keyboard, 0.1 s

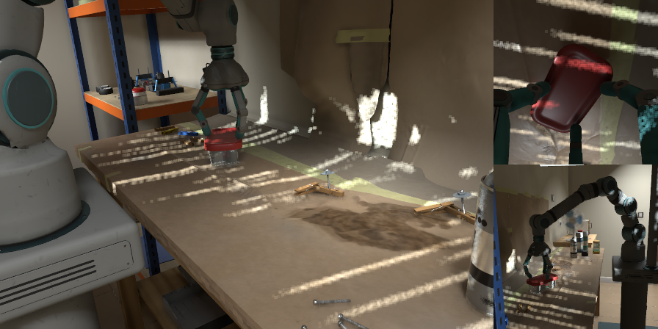R -67 271 1090, 0 100 0, 100 0 1, 92, tips 0 -57 179, 48 27 179, -48 28 179. Camera 358, -2 33 95, 100 7 0

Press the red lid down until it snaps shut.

> f3 z2
